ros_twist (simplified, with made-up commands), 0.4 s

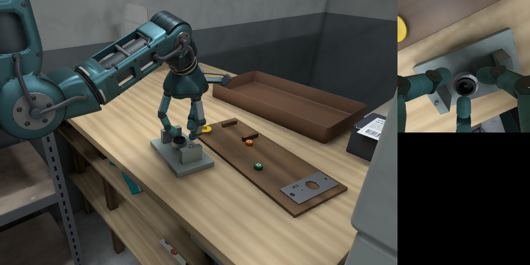R 402 29 68, 0 0 -100, -90 -43 0, 36, tips 0 -26 153, 23 13 152, -23 13 153. Base. Camera -3 -459 407, 59 65 -48, 75 -67 2

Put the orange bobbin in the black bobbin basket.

twist: {linear: {x: 0.146, y: -0.084, z: 0.003}, angular: {x: 0.01, y: 0.00, z: -0.41}}
gripper: {position: 0.028}
thumb: {thumb_x: 0.000, thumb_y: 0.007, thumb_z: -0.004}
index: {index_x: -0.009, index_y: -0.006, index_z: -0.003}
middle: {middle_x: 0.009, middle_y: -0.006, middle_z: -0.003}
cmd_vel: {linear: {x: 0.000, y: 0.000}, angular: {z: 0.000}}
